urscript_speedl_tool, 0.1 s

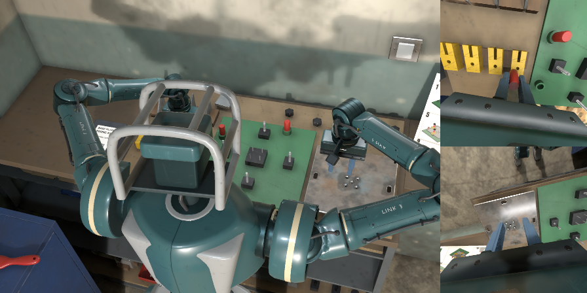R 224 1061 813, 0 100 1, -96 0 30, 38. L -216 1168 1065, 0 100 1, 91 0 -41, 19. Base. Camera 1280, -7 76 65, 100 9 0

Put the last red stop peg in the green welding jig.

speedl(in_tool([0.000, 0.000, 0.000, 0.00, 0.00, 0.00]), a=5) # right
rq_move(166) # right
speedl(in_tool([-0.059, 0.171, -0.018, 0.00, 0.00, 0.71]), a=5) # left
rq_move(254) # left
set_base([0.000, 0.000, 0.00])
